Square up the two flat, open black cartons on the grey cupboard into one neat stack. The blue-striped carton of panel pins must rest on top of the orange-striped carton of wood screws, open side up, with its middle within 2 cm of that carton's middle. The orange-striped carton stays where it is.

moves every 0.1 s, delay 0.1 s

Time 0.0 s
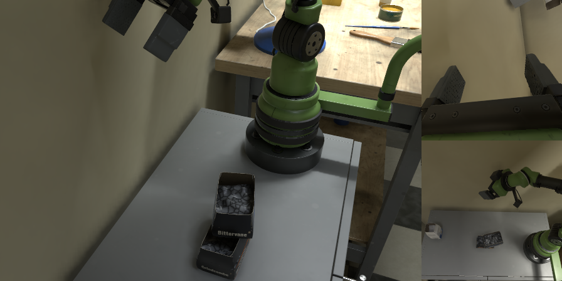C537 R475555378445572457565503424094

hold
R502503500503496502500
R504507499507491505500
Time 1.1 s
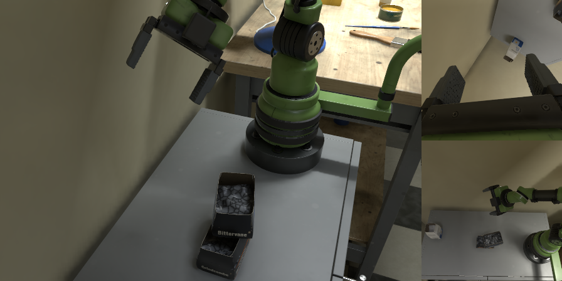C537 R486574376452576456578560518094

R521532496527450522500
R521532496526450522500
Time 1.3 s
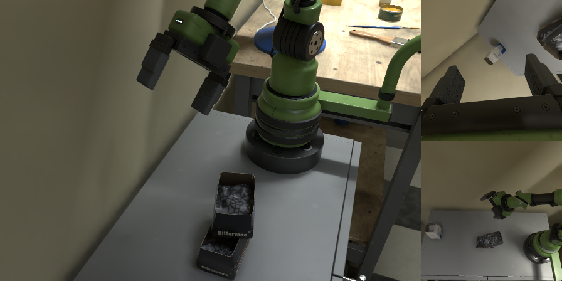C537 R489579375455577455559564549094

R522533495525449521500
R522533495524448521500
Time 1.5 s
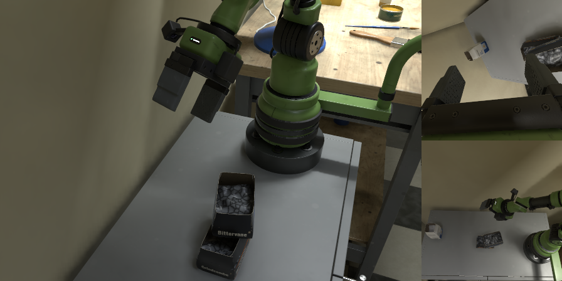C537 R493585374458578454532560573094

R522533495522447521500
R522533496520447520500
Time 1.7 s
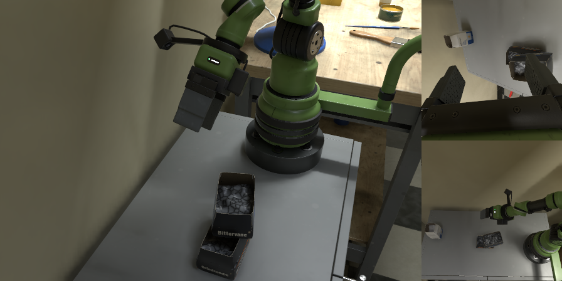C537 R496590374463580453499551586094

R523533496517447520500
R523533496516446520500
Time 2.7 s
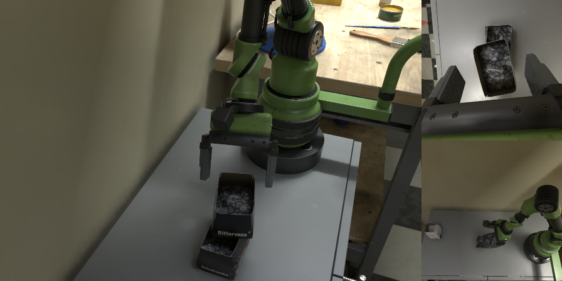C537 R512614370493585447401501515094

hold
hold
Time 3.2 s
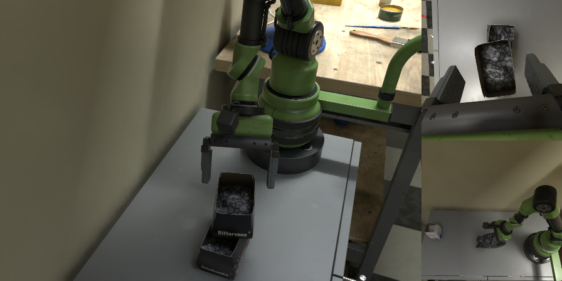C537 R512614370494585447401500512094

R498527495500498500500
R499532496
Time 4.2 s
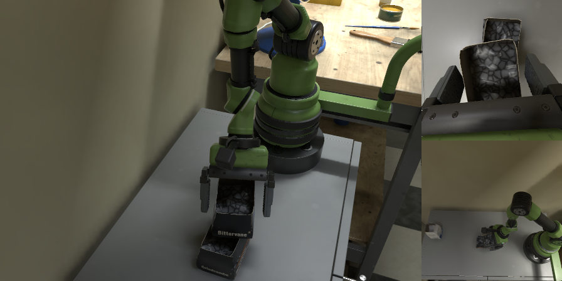C537 R512629368495585447401500510094

hold
hold
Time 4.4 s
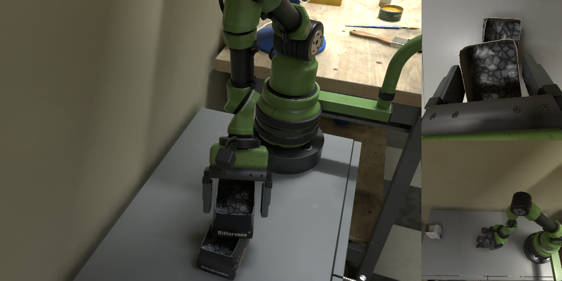C537 R512629368494585447401500510072

hold
R500498500
R500492500
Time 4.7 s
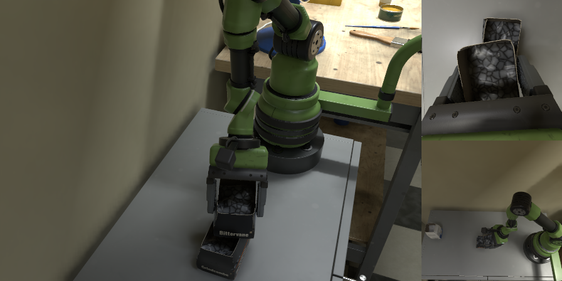C537 R512629368494585447401500510072

R500485500
R500486501
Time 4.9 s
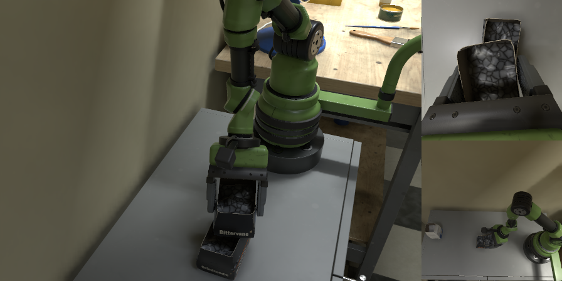C537 R512627368495585447401500510072

R500490501
hold
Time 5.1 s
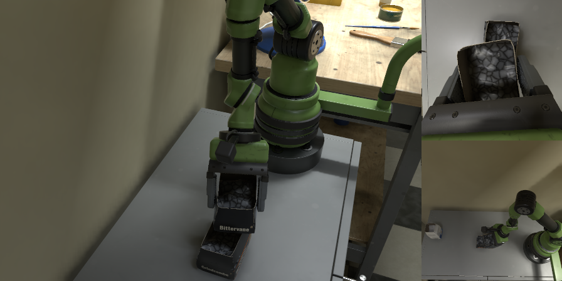C537 R512625368495585447401500510072

hold
hold
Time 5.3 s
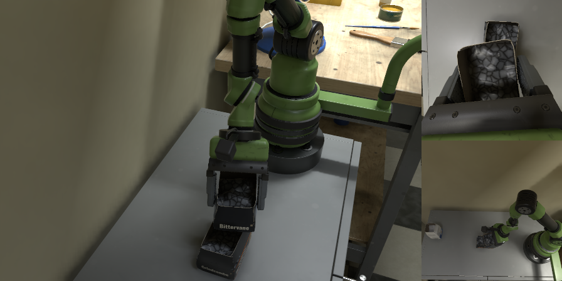C537 R512625369495585447401500510072

R497498495500503500500
R495499490500507500500
R491499482500513500500
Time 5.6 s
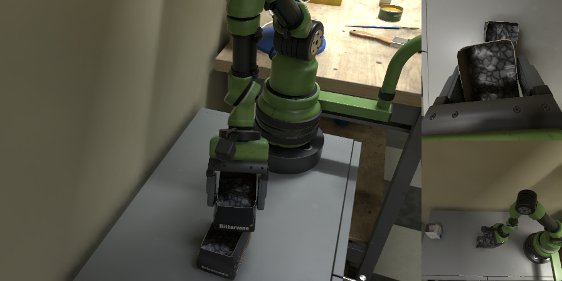C537 R511625368494585447401500512072

R489499479500517500500
R489502479500517500500
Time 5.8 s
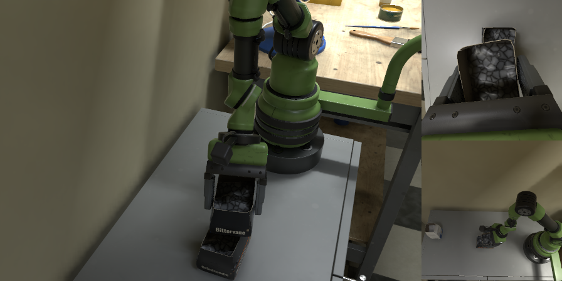C537 R509625364489585448402500520072

R492505483500514500500
R495508489
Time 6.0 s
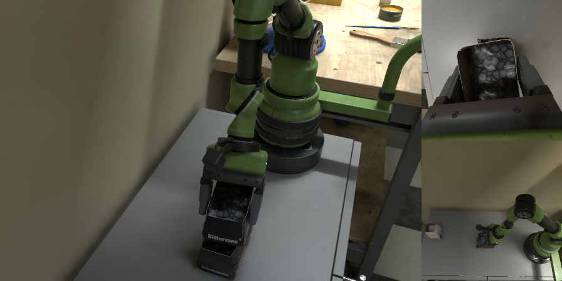C537 R507626361484585450405500530072

R497509495500504500500
R499508498
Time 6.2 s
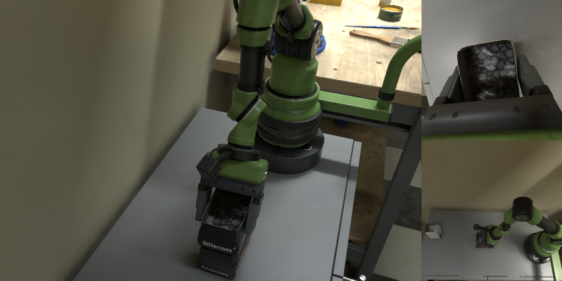C537 R506627359482585450406500535072

R500505500
hold
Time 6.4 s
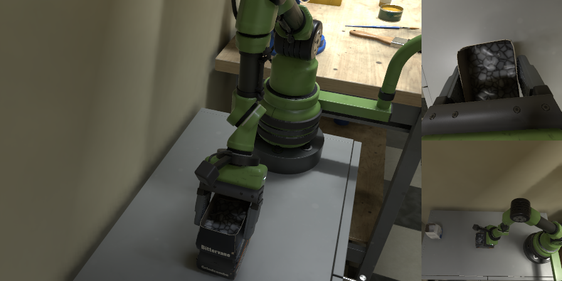C537 R506628359481584450407500536072

hold
hold
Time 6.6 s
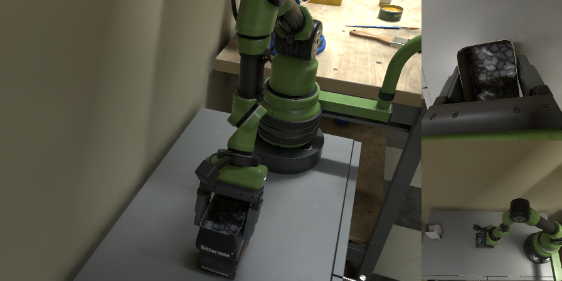C537 R506629359481584449407500536072

R500504500501500499522
hold
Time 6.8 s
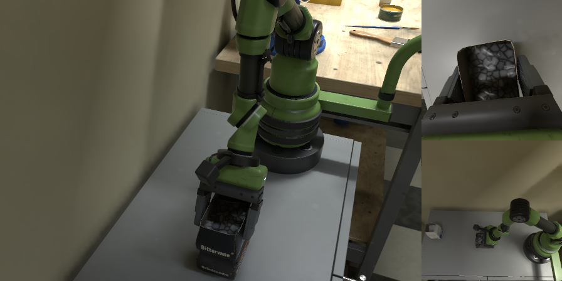C537 R506629359481584450407500536077

hold
hold
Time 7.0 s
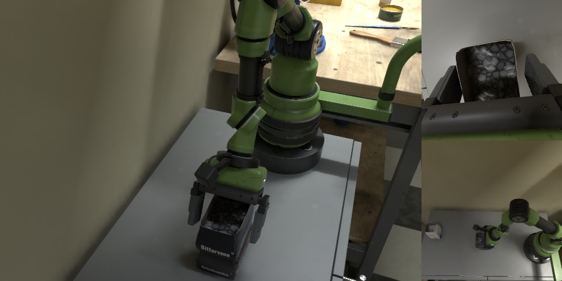C537 R506630359481584450407500536094

R500494500
R500484500
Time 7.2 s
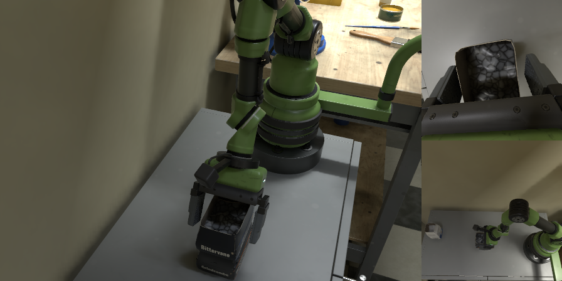C537 R506629359481585450407500536094

R502469505500501501500
R505455513
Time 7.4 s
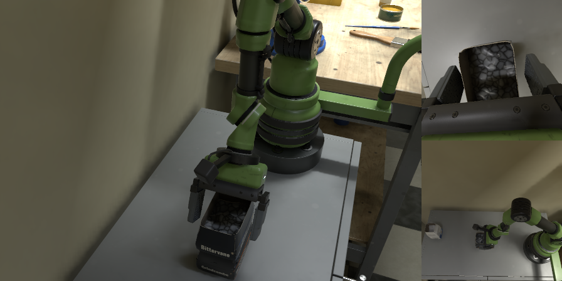C537 R506625359481585450407500536094

R507447520500501502500
R508446524501501502500
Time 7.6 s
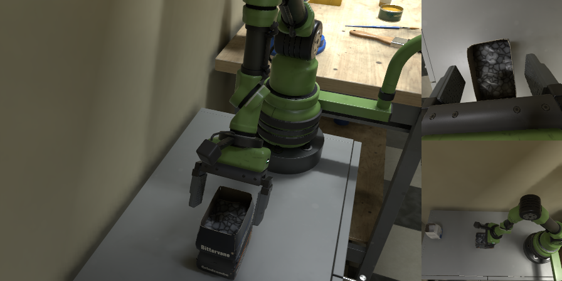C537 R508616362480584450407499536094

R507457521501501502500
R504475513
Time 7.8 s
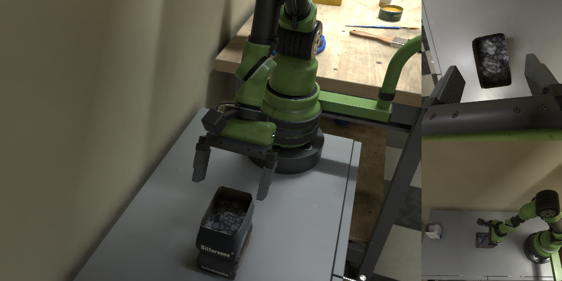C537 R509607366478584451407498537094

hold
hold
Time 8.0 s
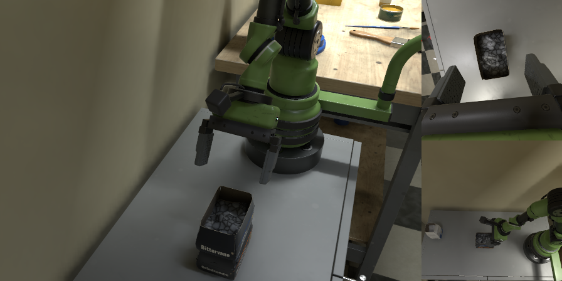C537 R509605367478584451407497537094

hold
hold
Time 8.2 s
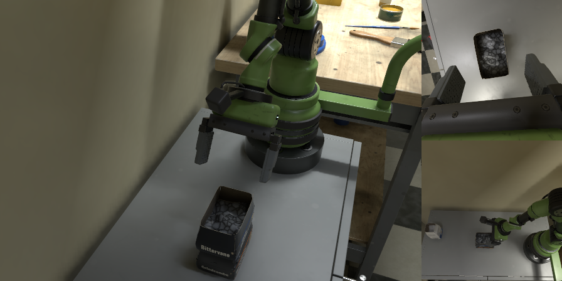C537 R509605367478584451407497537094

hold
hold
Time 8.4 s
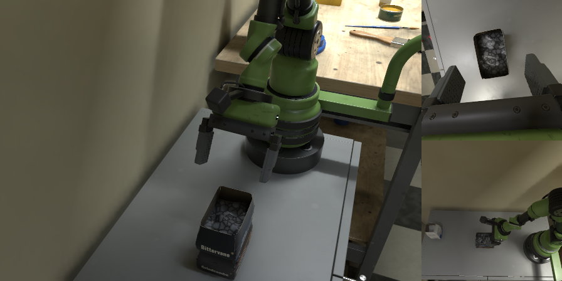C537 R509605367478584451407497537094

hold
hold
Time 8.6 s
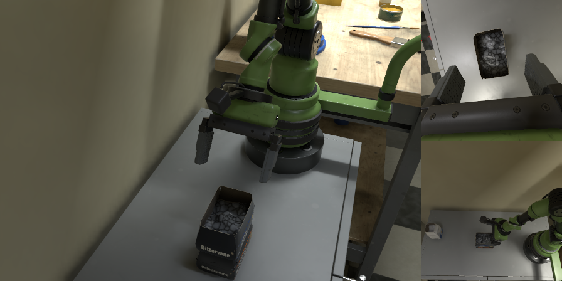C537 R509605367478584451407497537094

hold
hold
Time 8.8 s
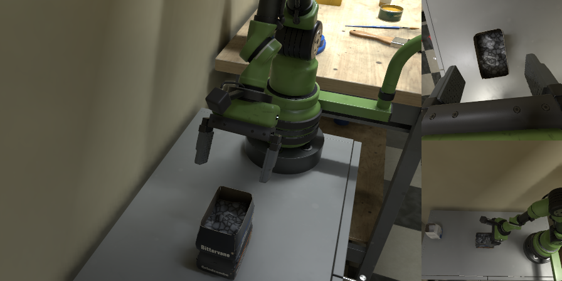C537 R509605367478584451407497537094

done
